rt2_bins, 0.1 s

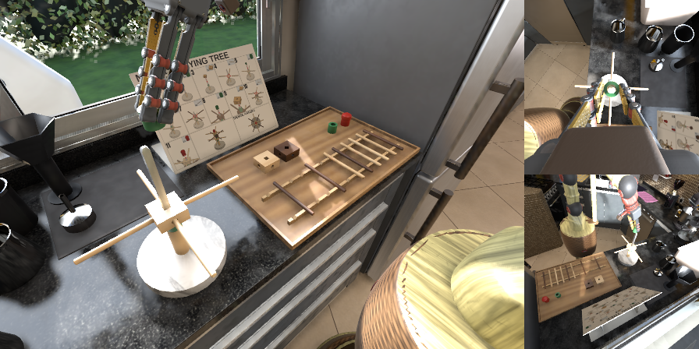R 493 330 361, -7 48 -87, 99 15 0, 30. Camera 115 404 536, 61 -43 -67, -58 -81 -1

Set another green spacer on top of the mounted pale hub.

0 127 134 126 127 128 131 217
